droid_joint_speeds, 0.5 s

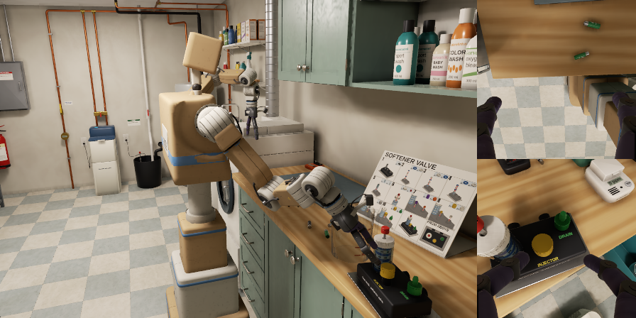R joints 35 13 76 101 -14 -95 53, 334 -696 157, 54 -34 -77, -53 -85 0, 64, tips 0 -40 146, 0 40 147. L joints 132 48 -122 106 -84 26 -129, 366 369 275, 0 0 -100, 0 -100 0, 126, tips 0 75 146, 0 -74 147. Torso joints 618. Base. Camera -240 -1400 642, 28 93 -26, 96 -29 -2

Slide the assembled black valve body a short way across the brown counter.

[0.46, -0.09, 0.64, 0.31, -0.33, -0.43, -0.77, 0.49, 0.000, 0.000, 0.000, 0.000, 0.000, 0.000, 0.00, 0.00, 0.00, 0.00, 0.00, 0.00, 0.00, 0.00, 0.000, 0.000, 0.000, 0.000, 0.000, 0.000, 0.001, 0.000, 0.000, 0.000]
